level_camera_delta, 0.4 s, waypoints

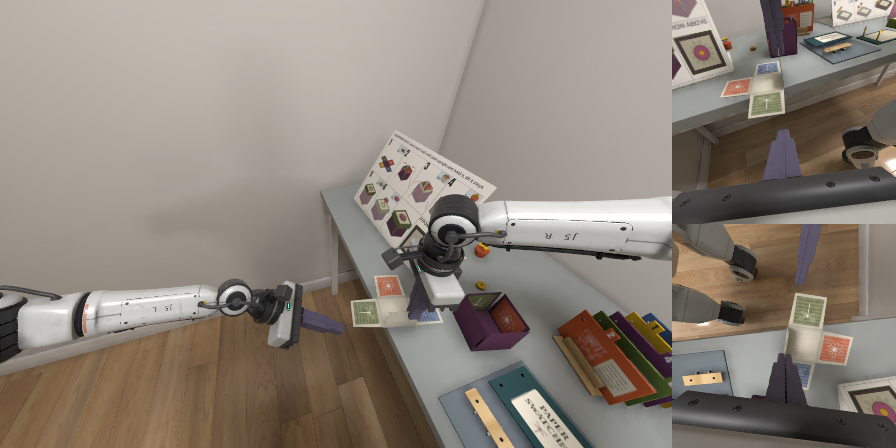R 171 468 245, 0 100 -2, -5 2 100, 0. L 3 555 249, 79 62 4, 5 0 -100, 0. Base. Camera 1315, 0 65 76, 100 0 0

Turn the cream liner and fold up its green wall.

R500500500500500500501 L534498501501500500500 B500500500
